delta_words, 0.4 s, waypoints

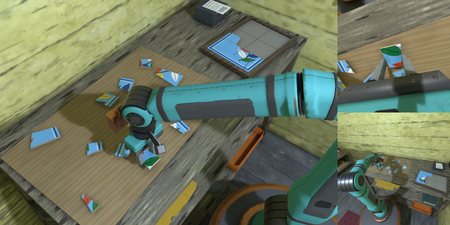R -67 802 516, 0 100 0, -66 0 -75, 43. Camera 856, 0 76 65, 100 0 0

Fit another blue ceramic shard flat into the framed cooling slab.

R right 86 up 29 away 129 ccw 20 close 5
